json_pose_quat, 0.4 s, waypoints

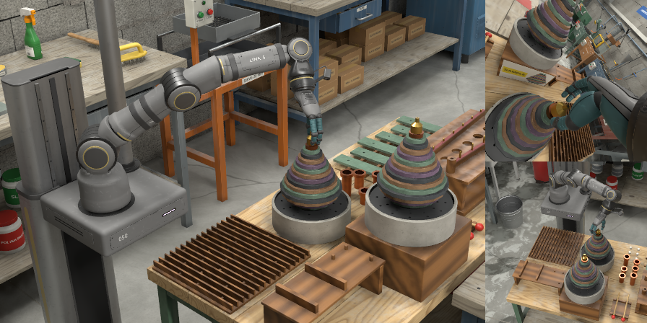R 457 374 262, 0 0 -100, 80 -60 0, 43, tips 12 12 104, 20 67 105, 5 67 105. Base. Camera 1501 -949 1089, -62 63 -47, 73 68 -4
{"arm": {"position": [0.457, 0.374, 0.262], "rotation": [0.001, -0.895, -0.446, 0.001], "gripper": 0.043, "thumb": [0.012, 0.012, 0.104], "index": [0.020, 0.067, 0.105], "middle": [0.005, 0.067, 0.105]}, "base": [0.000, 0.000, 0.000]}

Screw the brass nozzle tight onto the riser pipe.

{"arm": {"position": [0.455, 0.363, 0.299], "rotation": [0.004, -0.823, -0.569, 0.000], "gripper": 0.050, "thumb": [0.013, 0.008, 0.104], "index": [0.020, 0.071, 0.105], "middle": [0.005, 0.070, 0.104]}}
